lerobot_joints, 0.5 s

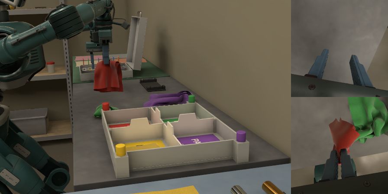R joints 114 40 -92 107 112 -97 68, 409 -139 201, 0 1 -100, 1 -100 -1, 8. L joints 98 60 -87 116 99 -98 -33, 398 248 119, -1 0 -100, -100 0 1, 44. Torso joints 307. Base. Camera 310 -1491 401, 18 95 -25, 98 -19 -4
{"right_j1.pos": 113.6, "right_j2.pos": 39.5, "right_j3.pos": -91.7, "right_j4.pos": 106.5, "right_j5.pos": 111.5, "right_j6.pos": -96.7, "right_j7.pos": 67.9, "right_grip.pos": 7, "left_j1.pos": 98.2, "left_j2.pos": 59.6, "left_j3.pos": -87.1, "left_j4.pos": 115.9, "left_j5.pos": 98.8, "left_j6.pos": -97.6, "left_j7.pos": -32.9, "left_grip.pos": 40, "t1.pos": 306.6, "forward.pos": 0.0, "left.pos": 0.0, "turn_left.pos": 0.0}

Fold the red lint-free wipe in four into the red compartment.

{"right_j1.pos": 112.5, "right_j2.pos": 50.6, "right_j3.pos": -91.2, "right_j4.pos": 105.5, "right_j5.pos": 108.5, "right_j6.pos": -101.0, "right_j7.pos": 56.4, "right_grip.pos": 4, "left_j1.pos": 98.2, "left_j2.pos": 59.5, "left_j3.pos": -87.2, "left_j4.pos": 115.9, "left_j5.pos": 98.8, "left_j6.pos": -97.6, "left_j7.pos": -32.9, "left_grip.pos": 40, "t1.pos": 306.6, "forward.pos": 0.0, "left.pos": 0.1, "turn_left.pos": 0.0}
